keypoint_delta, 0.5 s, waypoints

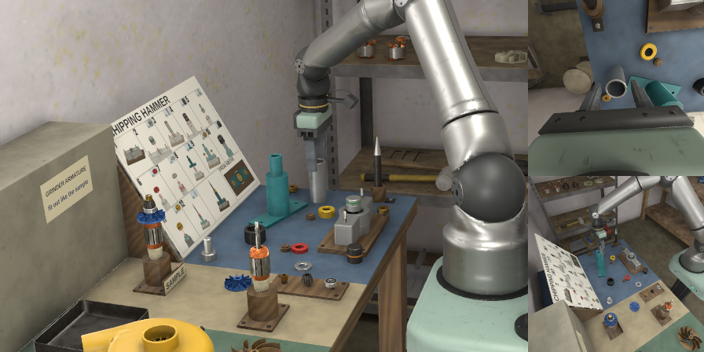R 74 663 1850, 0 100 0, -36 0 -93, 54. Camera 757, -2 35 94, 100 7 0

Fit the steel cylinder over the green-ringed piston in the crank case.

R500514500
